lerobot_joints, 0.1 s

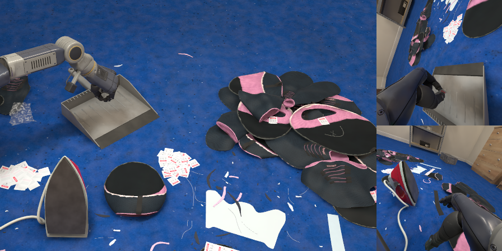R joints -41 -17 10 104 15 -40 11, 357 9 179, 1 37 -93, 93 34 14, 96, tips 15 -12 123, 21 106 124, 4 106 125, -13 107 122, -28 104 102. L joints 49 10 31 75 7 -52 -57, 209 613 99, -28 18 -94, -82 -55 14, 0, tips 16 -40 123, 16 -54 124, 6 -45 63, -10 -43 56, -22 -42 51. Torso joints 6. Camera 1309 -455 1407, -43 60 -68, 78 63 6
{"right_j1.pos": -41.3, "right_j2.pos": -16.6, "right_j3.pos": 10.4, "right_j4.pos": 103.8, "right_j5.pos": 15.3, "right_j6.pos": -39.5, "right_j7.pos": 10.6, "right_grip.pos": 100, "right_thumb_x.pos": 14.9, "right_thumb_y.pos": -12.0, "right_thumb_z.pos": 123.1, "right_index_x.pos": 21.1, "right_index_y.pos": 105.6, "right_index_z.pos": 124.2, "right_middle_x.pos": 3.9, "right_middle_y.pos": 106.3, "right_middle_z.pos": 125.3, "right_ring_x.pos": -12.6, "right_ring_y.pos": 106.7, "right_ring_z.pos": 121.6, "right_little_x.pos": -28.1, "right_little_y.pos": 104.4, "right_little_z.pos": 102.2, "left_j1.pos": 49.1, "left_j2.pos": 9.9, "left_j3.pos": 30.7, "left_j4.pos": 75.3, "left_j5.pos": 7.4, "left_j6.pos": -52.3, "left_j7.pos": -57.0, "left_grip.pos": 0, "left_thumb_x.pos": 15.9, "left_thumb_y.pos": -39.7, "left_thumb_z.pos": 122.9, "left_index_x.pos": 16.5, "left_index_y.pos": -53.8, "left_index_z.pos": 124.3, "left_middle_x.pos": 6.5, "left_middle_y.pos": -44.9, "left_middle_z.pos": 62.7, "left_ring_x.pos": -9.9, "left_ring_y.pos": -43.0, "left_ring_z.pos": 55.9, "left_little_x.pos": -21.7, "left_little_y.pos": -41.7, "left_little_z.pos": 51.0, "t1.pos": 5.6}

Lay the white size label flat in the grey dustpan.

{"right_j1.pos": -41.3, "right_j2.pos": -16.6, "right_j3.pos": 10.4, "right_j4.pos": 103.8, "right_j5.pos": 15.3, "right_j6.pos": -39.5, "right_j7.pos": 10.6, "right_grip.pos": 100, "right_thumb_x.pos": 14.9, "right_thumb_y.pos": -12.0, "right_thumb_z.pos": 123.1, "right_index_x.pos": 21.1, "right_index_y.pos": 105.6, "right_index_z.pos": 124.3, "right_middle_x.pos": 3.9, "right_middle_y.pos": 106.3, "right_middle_z.pos": 125.3, "right_ring_x.pos": -12.6, "right_ring_y.pos": 106.7, "right_ring_z.pos": 121.6, "right_little_x.pos": -28.1, "right_little_y.pos": 104.3, "right_little_z.pos": 102.2, "left_j1.pos": 53.2, "left_j2.pos": 12.6, "left_j3.pos": 31.7, "left_j4.pos": 67.9, "left_j5.pos": 5.9, "left_j6.pos": -46.8, "left_j7.pos": -65.7, "left_grip.pos": 0, "left_thumb_x.pos": 16.5, "left_thumb_y.pos": -47.2, "left_thumb_z.pos": 120.3, "left_index_x.pos": 17.9, "left_index_y.pos": -46.6, "left_index_z.pos": 121.6, "left_middle_x.pos": 6.4, "left_middle_y.pos": -44.9, "left_middle_z.pos": 62.9, "left_ring_x.pos": -10.3, "left_ring_y.pos": -42.6, "left_ring_z.pos": 56.0, "left_little_x.pos": -21.1, "left_little_y.pos": -41.0, "left_little_z.pos": 51.6, "t1.pos": 5.6}
